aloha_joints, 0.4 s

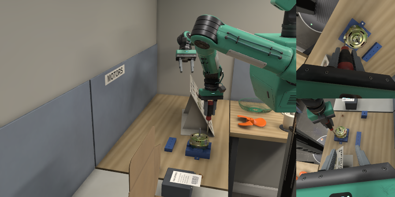R joints 84 86 -78 121 -52 72 -59, 434 -316 1213, 0 67 -74, 100 0 0, 50. L joints 111 -7 -117 114 -79 58 32, 343 -98 1048, 0 5 -100, 99 15 1, 29. Torso joints 772. Base. Camera 660 1187 1563, -1 -95 -32, -100 1 0
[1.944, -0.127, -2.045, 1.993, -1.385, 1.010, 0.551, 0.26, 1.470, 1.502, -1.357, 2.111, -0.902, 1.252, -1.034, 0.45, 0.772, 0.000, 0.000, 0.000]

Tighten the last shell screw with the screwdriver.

[1.919, -0.111, -2.029, 2.006, -1.453, 1.035, -0.113, 0.00, 1.472, 1.501, -1.356, 2.110, -0.901, 1.255, -1.033, 0.45, 0.771, 0.000, 0.000, 0.000]
